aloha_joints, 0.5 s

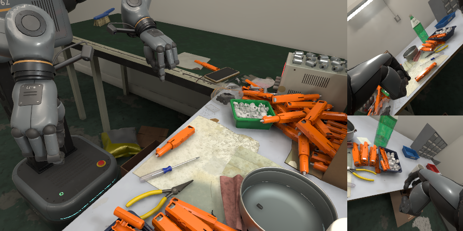R joints 96 74 -101 118 62 -80 113, 602 -249 879, 1 0 -100, 71 -70 1, 10, tips 17 28 107, 26 64 109, 6 44 75, -13 40 66. L joints 104 77 -117 130 19 -43 102, 581 100 898, 33 -8 -94, -91 25 -33, 0, tips 24 -44 80, 23 -47 124, 6 -44 75, -13 -40 67. Torso joints 512. Camera 956 -388 1192, -46 67 -57, 82 58 2
[1.808, 1.343, -2.042, 2.273, 0.332, -0.755, 1.782, 0.00, 0.024, -0.044, 0.080, 0.023, -0.047, 0.124, 0.006, -0.044, 0.075, -0.013, -0.040, 0.067, 1.678, 1.299, -1.758, 2.057, 1.087, -1.397, 1.973, 0.10, 0.017, 0.028, 0.107, 0.026, 0.064, 0.109, 0.006, 0.044, 0.075, -0.013, 0.040, 0.066, 0.512]

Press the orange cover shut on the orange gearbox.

done
